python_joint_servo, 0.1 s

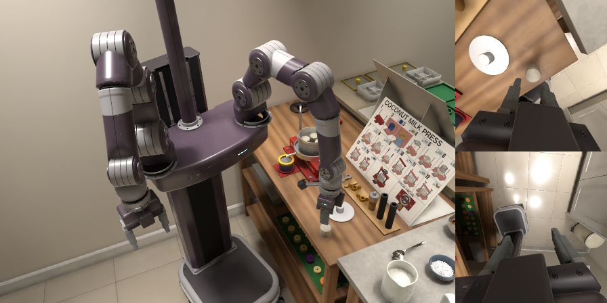R joints 31 -9 30 122 0 37 -31, 283 -320 1097, 1 0 -100, -1 -100 0, 78. L joints 7 32 52 85 -2 11 20, 387 232 856, -1 0 -100, 44 -90 -1, 40. Torso joints 801. Base. Camera 931 -422 1831, -68 38 -63, 56 82 -11
right.servo_j([0.539, -0.158, 0.526, 2.128, 0.009, 0.637, -0.540])
right.gripper.move(0.078)
left.servo_j([0.128, 0.564, 0.912, 1.477, -0.030, 0.200, 0.356])
left.gripper.move(0.040)
torso.move(0.801)
base.move(0.000, 0.000, 0.000)

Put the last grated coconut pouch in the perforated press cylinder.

right.servo_j([0.541, -0.158, 0.526, 2.129, 0.010, 0.638, -0.543])
left.servo_j([0.106, 0.586, 0.910, 1.456, -0.024, 0.188, 0.340])
